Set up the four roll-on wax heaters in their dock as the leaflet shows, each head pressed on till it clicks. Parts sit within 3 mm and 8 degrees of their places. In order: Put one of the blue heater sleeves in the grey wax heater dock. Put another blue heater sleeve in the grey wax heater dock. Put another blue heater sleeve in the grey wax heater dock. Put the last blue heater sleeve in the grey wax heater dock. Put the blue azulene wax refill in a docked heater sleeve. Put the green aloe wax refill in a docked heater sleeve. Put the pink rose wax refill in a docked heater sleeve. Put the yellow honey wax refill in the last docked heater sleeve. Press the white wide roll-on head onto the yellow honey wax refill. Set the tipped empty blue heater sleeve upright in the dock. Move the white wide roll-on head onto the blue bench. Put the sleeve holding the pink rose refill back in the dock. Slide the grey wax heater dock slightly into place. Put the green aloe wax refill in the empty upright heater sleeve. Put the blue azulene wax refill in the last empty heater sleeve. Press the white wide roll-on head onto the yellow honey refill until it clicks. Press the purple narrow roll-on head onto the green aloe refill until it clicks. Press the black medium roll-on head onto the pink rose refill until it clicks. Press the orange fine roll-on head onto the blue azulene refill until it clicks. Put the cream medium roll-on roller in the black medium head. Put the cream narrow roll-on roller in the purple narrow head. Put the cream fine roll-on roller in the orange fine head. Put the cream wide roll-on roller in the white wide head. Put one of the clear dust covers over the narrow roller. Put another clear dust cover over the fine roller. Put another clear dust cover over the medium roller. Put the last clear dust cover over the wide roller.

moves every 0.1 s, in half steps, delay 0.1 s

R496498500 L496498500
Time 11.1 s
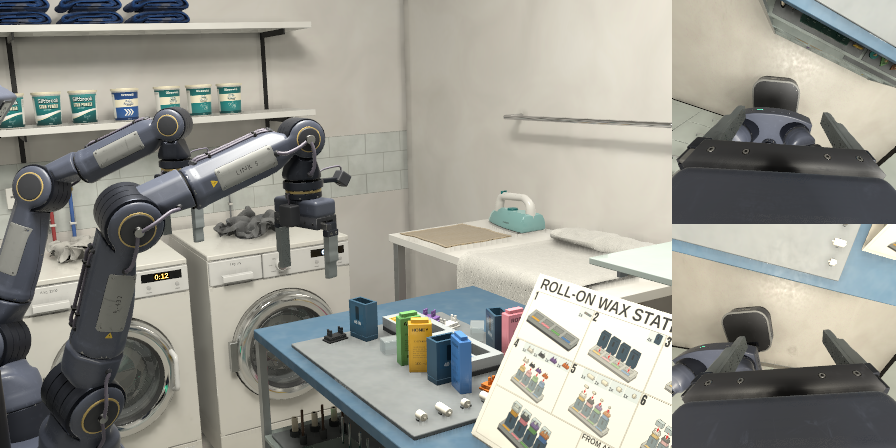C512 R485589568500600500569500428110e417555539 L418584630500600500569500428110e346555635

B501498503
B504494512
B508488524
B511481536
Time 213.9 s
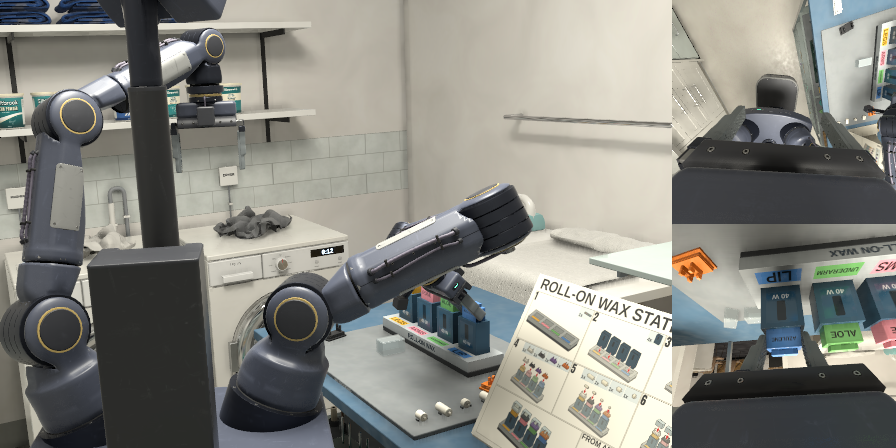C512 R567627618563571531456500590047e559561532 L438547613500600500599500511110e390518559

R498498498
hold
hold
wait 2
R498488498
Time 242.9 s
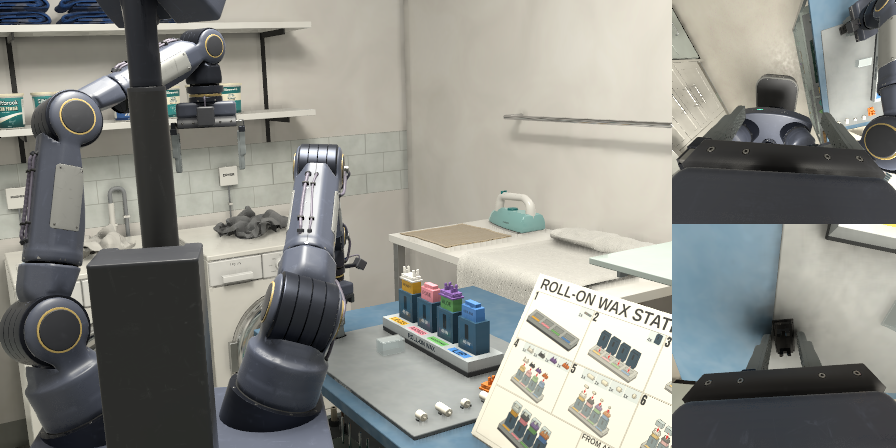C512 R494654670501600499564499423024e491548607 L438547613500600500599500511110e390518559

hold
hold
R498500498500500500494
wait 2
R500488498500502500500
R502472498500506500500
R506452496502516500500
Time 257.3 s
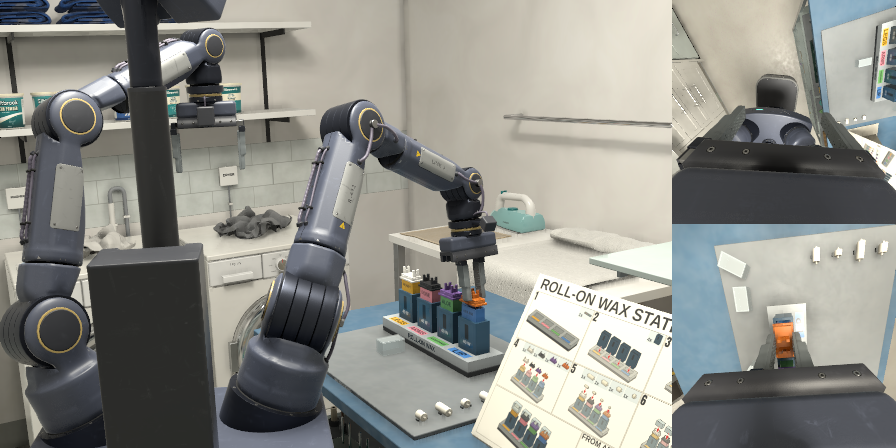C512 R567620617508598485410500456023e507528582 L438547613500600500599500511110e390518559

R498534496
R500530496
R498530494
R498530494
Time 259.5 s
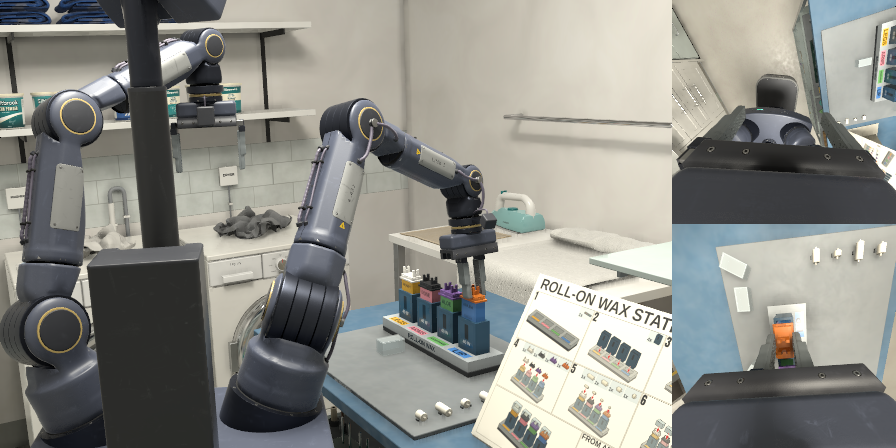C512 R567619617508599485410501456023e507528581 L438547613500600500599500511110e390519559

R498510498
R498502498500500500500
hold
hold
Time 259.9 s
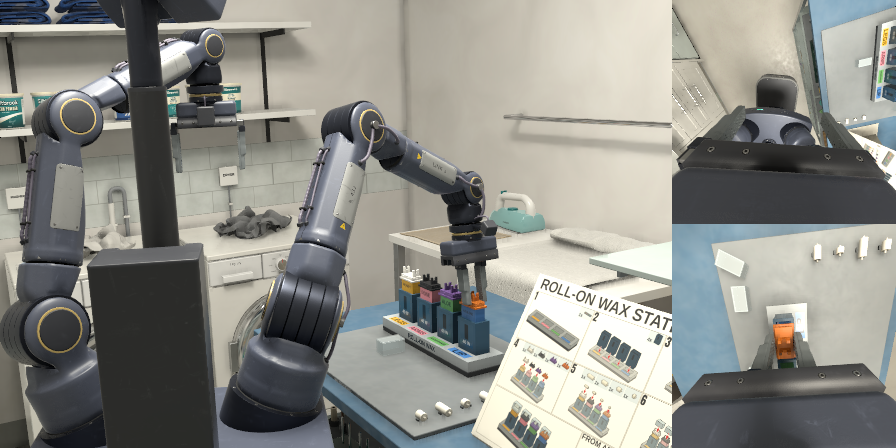C512 R567622617508599485410500456034e507529582 L438547613500600500599500511110e390519559

hold
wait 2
R498486496
R498474496
R498458498
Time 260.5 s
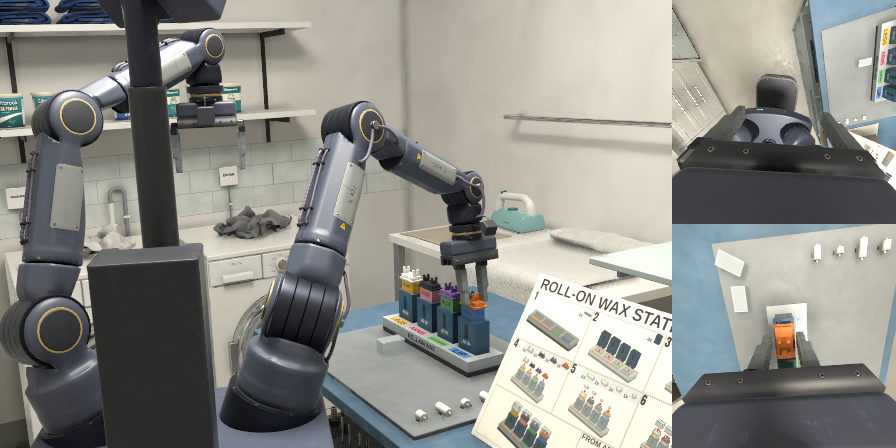C512 R567620617508599485410500456034e507528581 L438547613500600500599500511110e390519559

R498448496
R497452488
R499466476500500500493
R495490452498500500500
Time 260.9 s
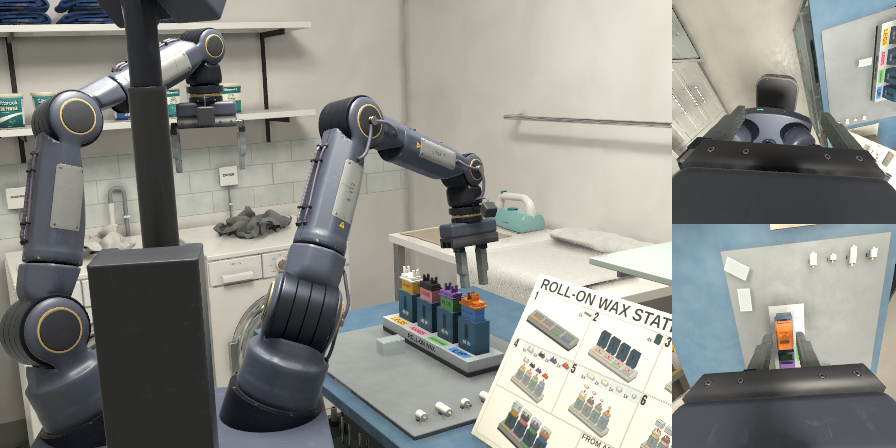C512 R567611616508599485410500456034e507525576 L438547613500600500599500511110e390519559

R494510428
R493528416498500498500
R495540408496500498500
R495552408496500498500
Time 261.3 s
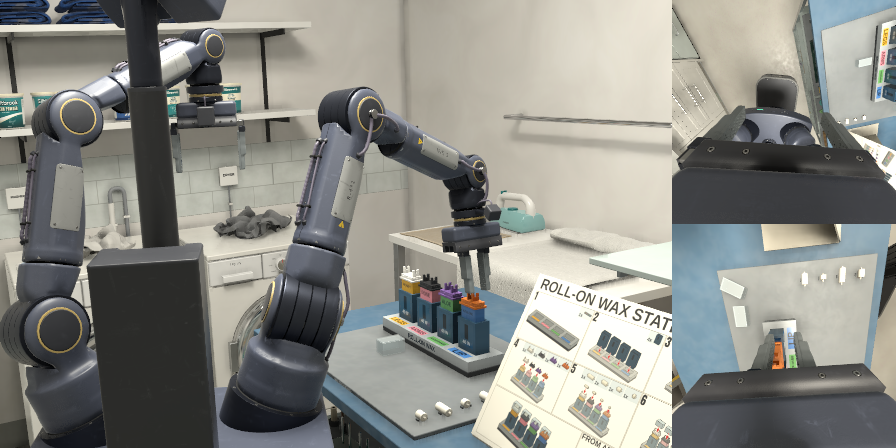C512 R566615601508598483410500456027e507520566 L438547613500600500599500511110e390519559

R495558414496500498500
R493566420496500498500
R494572426496500498500
R494578438
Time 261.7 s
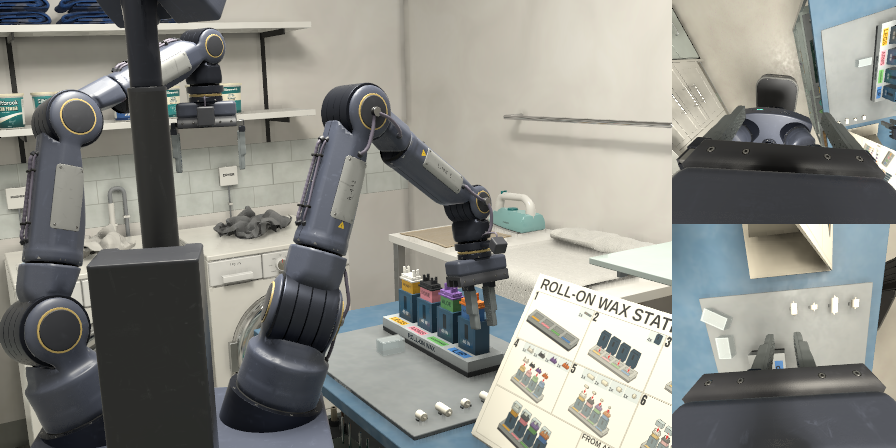C512 R566626585509598481410500456027e509520563 L438547613500600500599500511110e390519559

R495580452498500498500
R498572468498500498500
R497560482
R498540492
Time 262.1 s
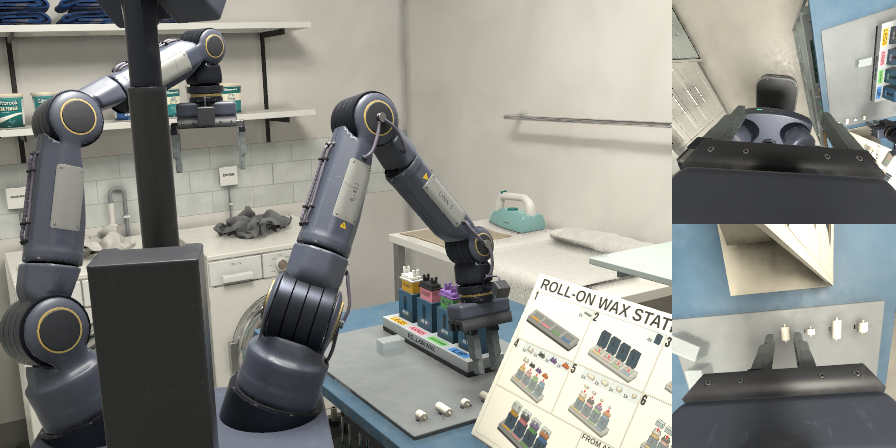C512 R566645574510597478410499456027e514527574 L439548613500600500599500511110e390519559

R498524498
R498510498
hold
hold
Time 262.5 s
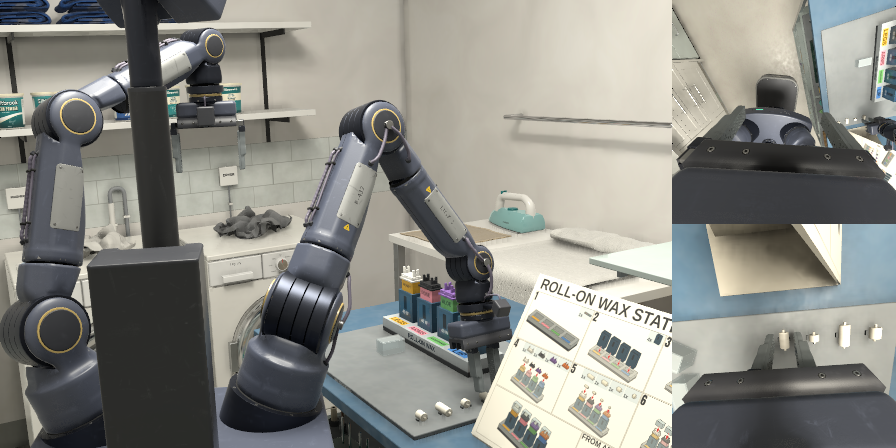C512 R565650574510597478410500456027e515529577 L438547613500600500599500511110e390519559

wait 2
R498506500
R498514500500500498500
R500516498
R498514498500498500485
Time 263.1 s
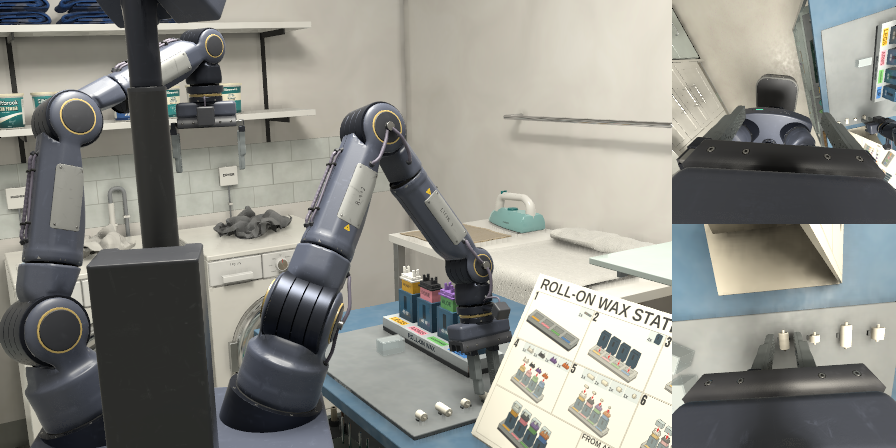C512 R565652574511597478410500456027e516530578 L438547613500600500599500511110e390519559

R498508500
R500502498
hold
hold
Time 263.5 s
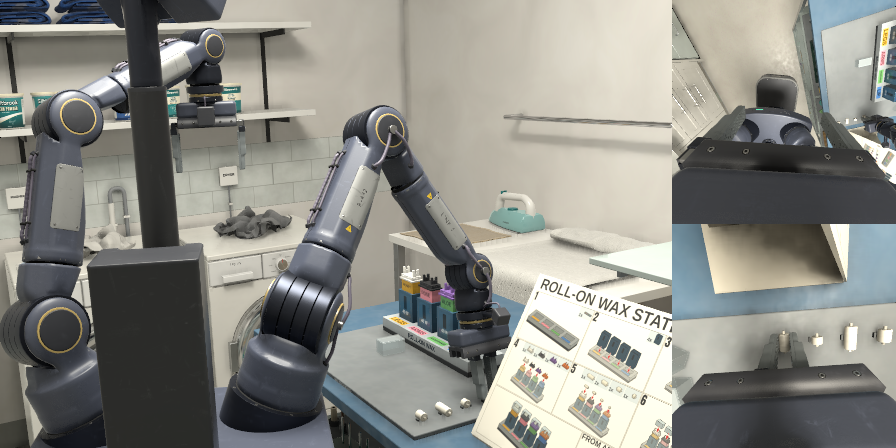C512 R565654574511597478411500455015e517531580 L438547613500600500599500511110e390519559

hold
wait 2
R498486498
R498472498
R498448500500496500500
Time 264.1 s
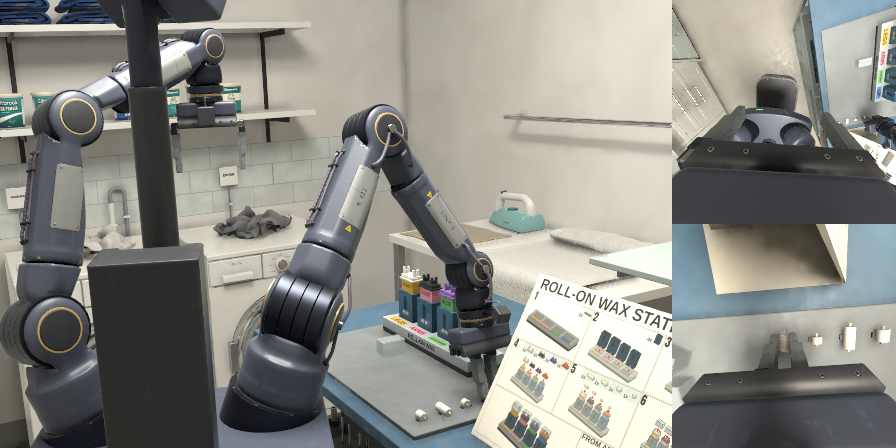C512 R566652574511597478411500455015e517531579 L439547613500600500599500511110e390519559

R496432504500490500500
R496430508500480500500
R497442510500472500500
R499454514502466500500e492476436
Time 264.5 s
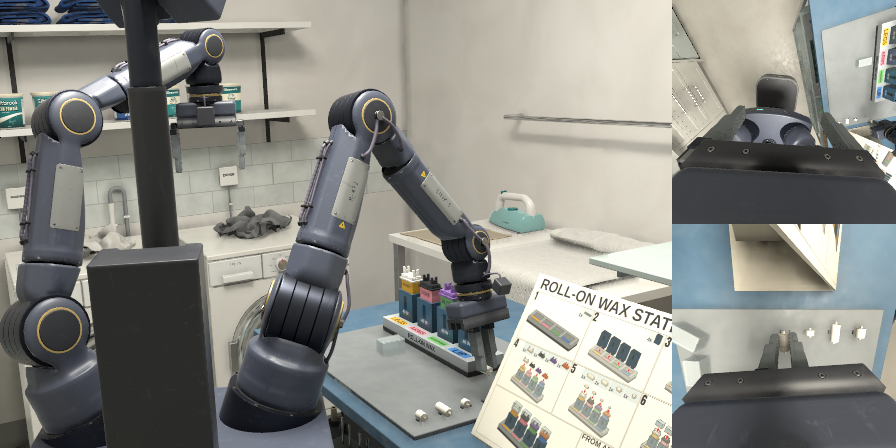C512 R565638576514597480418500443015e510522566 L438547613500600500599500511110e390519559

R499460516502462500500
R497464518502462500500
R495466520500462502500
R493466522500462502500
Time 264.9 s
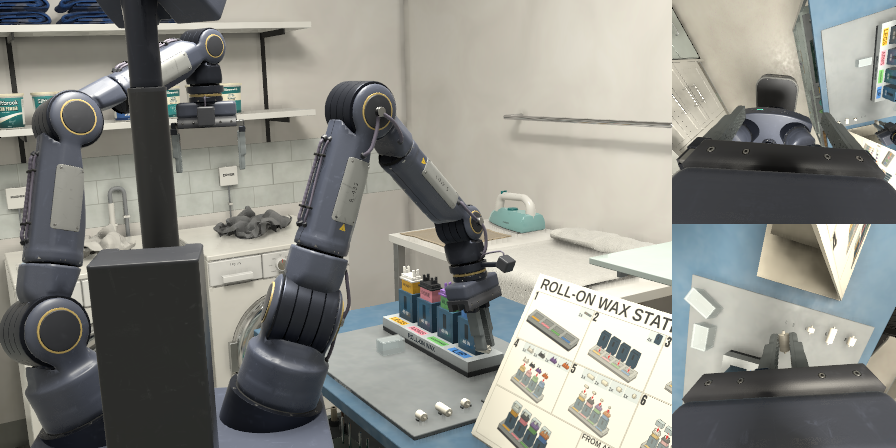C512 R565630580518597486437500422015e510518553 L438547613500600500599500511110e390519559

R493466524502462500500
R493468524502462500500
R493470524500462502500
R494470528500462502500
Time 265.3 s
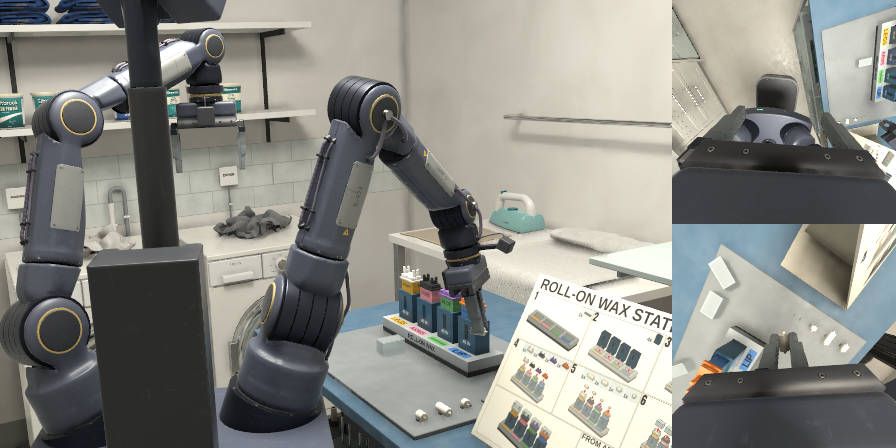C512 R564624585520598492459501409015e511518545 L438547613500600500599500511110e390519559

R494472528500464502500
R494474528502462502500
R492474531502462502500
R492476531500462500500
